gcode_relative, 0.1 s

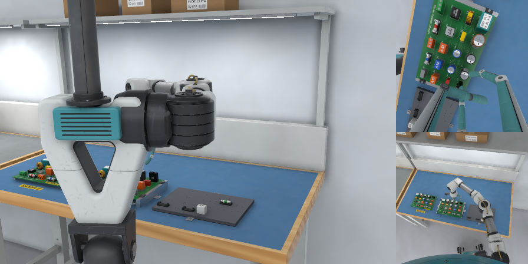R 658 72 110, -4 1 -100, 87 -50 -4, 57, tips 0 53 154, 23 13 200, -23 13 200. Base. Camera -784 -297 599, 97 9 -25, 9 -100 -2

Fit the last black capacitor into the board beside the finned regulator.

G91 G1 X0.0 Y0.0 Z0.0 A0.0 B0.0 C0.0 S57.7
